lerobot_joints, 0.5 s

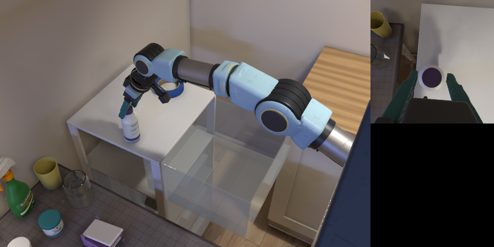R joints 1 62 -2 35 3 57 -1, 1002 -153 1011, 45 0 -89, -3 -100 -1, 50. Torso joints 655. Camera 387 495 1796, 38 -60 -70, -86 -51 -3
{"j1.pos": 1.2, "j2.pos": 61.7, "j3.pos": -2.0, "j4.pos": 35.0, "j5.pos": 3.1, "j6.pos": 56.7, "j7.pos": -1.2, "grip.pos": 63, "t1.pos": 655.4}

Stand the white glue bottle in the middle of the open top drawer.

{"j1.pos": 1.2, "j2.pos": 61.8, "j3.pos": -2.0, "j4.pos": 34.7, "j5.pos": 3.1, "j6.pos": 56.9, "j7.pos": -1.1, "grip.pos": 1, "t1.pos": 655.4}
